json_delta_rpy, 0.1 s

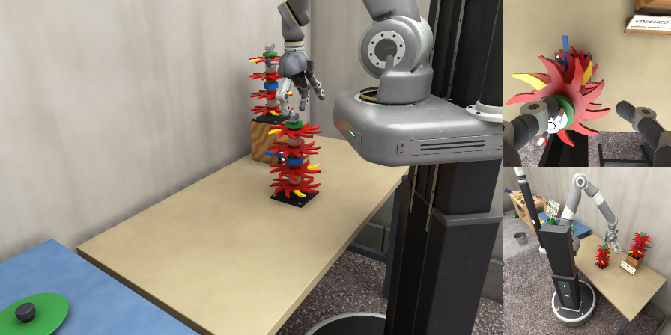R 205 -387 290, 0 0 -100, -66 -76 0, 71, tips 0 -48 176, 30 122 159, 0 46 178, -30 125 157. Base. Camera 382 759 601, -2 -91 -41, -100 5 -6

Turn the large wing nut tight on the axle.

{"arm": {"position": {"x": -13.0, "y": 0.0, "z": 0.8}, "rotation": {"roll": 0.0, "pitch": -0.1, "yaw": 1.8}}}
